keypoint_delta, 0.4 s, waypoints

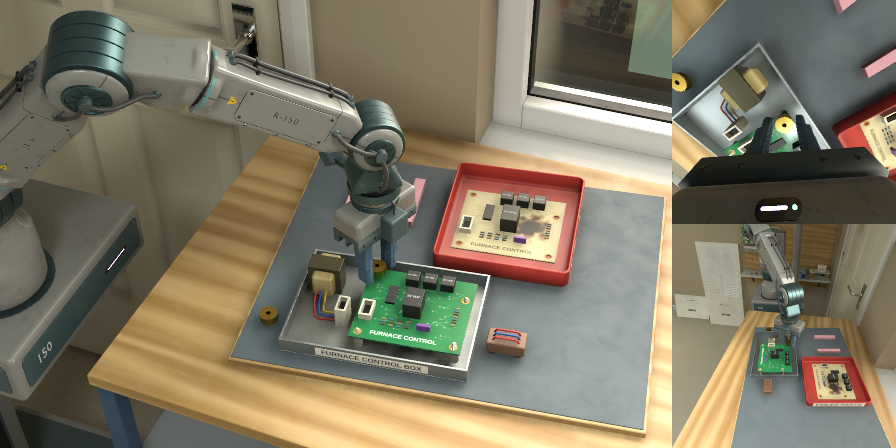R 1 1068 1100, 0 100 0, 71 0 70, 34. Base. Camera 1122, -3 67 74, 100 5 0

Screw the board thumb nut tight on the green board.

R499501501543500484461500516 B500500500
